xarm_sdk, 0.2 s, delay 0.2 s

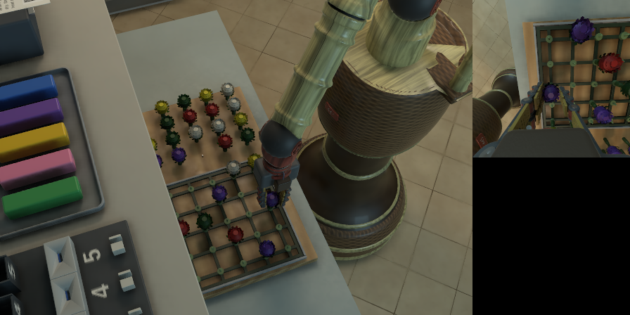R 541 189 87, -1 0 -100, 98 -18 -1, 33. Camera 941 637 1272, -28 -43 -86, -86 51 2
arm.set_servo_cartesian([541.0, 189.3, 87.2, -179.3, 0.1, 79.5])
arm.set_gripper_position(213)

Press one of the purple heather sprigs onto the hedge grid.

arm.set_servo_cartesian([541.1, 189.3, 87.4, -179.9, 0.0, 79.5])
arm.set_gripper_position(311)
